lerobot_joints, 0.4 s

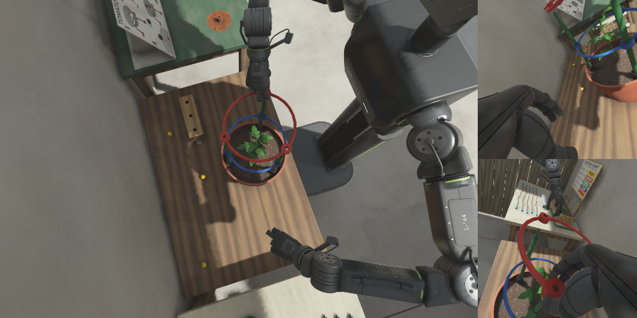R joints 61 58 -54 132 93 -69 13, 369 -95 520, -23 13 -97, 50 87 0, 22, tips 13 23 104, 21 56 105, 5 58 105, -9 36 47, -18 35 43. L joints 42 83 -52 109 103 -50 -35, 453 338 422, 1 -1 -100, -64 77 -1, 44, tips 13 -11 105, 20 -67 106, 5 -68 105, -8 -34 55, -18 -33 50. Torso joints 831. Base. Camera 561 260 1267, -6 -23 -97, -96 29 -1
{"right_j1.pos": 61.5, "right_j2.pos": 57.5, "right_j3.pos": -53.9, "right_j4.pos": 131.6, "right_j5.pos": 93.4, "right_j6.pos": -69.4, "right_j7.pos": 13.2, "right_grip.pos": 27, "right_thumb_x.pos": 12.6, "right_thumb_y.pos": 22.6, "right_thumb_z.pos": 104.0, "right_index_x.pos": 20.7, "right_index_y.pos": 56.3, "right_index_z.pos": 105.1, "right_middle_x.pos": 4.6, "right_middle_y.pos": 58.2, "right_middle_z.pos": 105.4, "right_ring_x.pos": -8.7, "right_ring_y.pos": 35.8, "right_ring_z.pos": 47.0, "right_little_x.pos": -18.3, "right_little_y.pos": 34.7, "right_little_z.pos": 42.8, "left_j1.pos": 42.0, "left_j2.pos": 83.2, "left_j3.pos": -51.6, "left_j4.pos": 108.6, "left_j5.pos": 102.6, "left_j6.pos": -50.0, "left_j7.pos": -35.0, "left_grip.pos": 54, "left_thumb_x.pos": 12.8, "left_thumb_y.pos": -11.3, "left_thumb_z.pos": 104.6, "left_index_x.pos": 19.7, "left_index_y.pos": -67.3, "left_index_z.pos": 105.5, "left_middle_x.pos": 5.4, "left_middle_y.pos": -67.8, "left_middle_z.pos": 105.0, "left_ring_x.pos": -8.5, "left_ring_y.pos": -33.7, "left_ring_z.pos": 55.5, "left_little_x.pos": -18.1, "left_little_y.pos": -33.1, "left_little_z.pos": 50.2, "t1.pos": 831.4, "forward.pos": 0.0, "left.pos": 0.0, "turn_left.pos": 0.0}

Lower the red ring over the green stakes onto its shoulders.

{"right_j1.pos": 59.3, "right_j2.pos": 59.2, "right_j3.pos": -54.0, "right_j4.pos": 133.8, "right_j5.pos": 90.0, "right_j6.pos": -66.1, "right_j7.pos": 12.3, "right_grip.pos": 9, "right_thumb_x.pos": 13.1, "right_thumb_y.pos": 39.7, "right_thumb_z.pos": 99.0, "right_index_x.pos": 19.0, "right_index_y.pos": 47.1, "right_index_z.pos": 102.4, "right_middle_x.pos": 5.4, "right_middle_y.pos": 48.5, "right_middle_z.pos": 102.0, "right_ring_x.pos": -9.0, "right_ring_y.pos": 35.2, "right_ring_z.pos": 46.7, "right_little_x.pos": -17.9, "right_little_y.pos": 34.7, "right_little_z.pos": 42.7, "left_j1.pos": 42.0, "left_j2.pos": 83.3, "left_j3.pos": -51.6, "left_j4.pos": 108.7, "left_j5.pos": 102.6, "left_j6.pos": -50.0, "left_j7.pos": -35.0, "left_grip.pos": 55, "left_thumb_x.pos": 12.8, "left_thumb_y.pos": -11.2, "left_thumb_z.pos": 104.6, "left_index_x.pos": 19.7, "left_index_y.pos": -67.5, "left_index_z.pos": 105.5, "left_middle_x.pos": 5.4, "left_middle_y.pos": -67.7, "left_middle_z.pos": 104.9, "left_ring_x.pos": -8.5, "left_ring_y.pos": -33.7, "left_ring_z.pos": 56.0, "left_little_x.pos": -17.5, "left_little_y.pos": -33.2, "left_little_z.pos": 49.5, "t1.pos": 831.4, "forward.pos": 0.1, "left.pos": 0.2, "turn_left.pos": 0.0}
